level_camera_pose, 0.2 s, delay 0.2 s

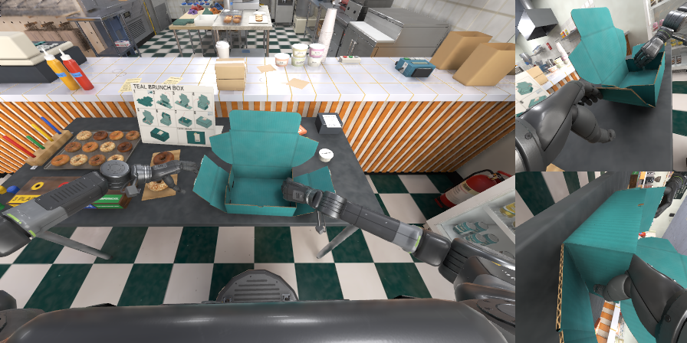R 142 614 399, 9 63 78, -100 5 8, 0, tips 16 39 125, 21 53 125, 4 52 125, -13 51 122, -27 51 109. L -253 536 376, 47 88 4, -67 39 -63, 70, tips 15 -4 124, 21 -89 125, 4 -90 125, -12 -89 122, -27 -90 109. Base. Head -1 51. Camera 655, 0 78 62, 100 0 0
R535653350509563578400505508000t500500500i500500500m500500500r500500500l500500500 L437634344547588504433539437070t500500500i500500500m500500500r500500500l500500500 B500500500 E500500

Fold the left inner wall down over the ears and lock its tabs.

R536655350510563577401505509000t503516494i500496499m500496498r501496499 L456629347547588507418546468070l500498500 E501500
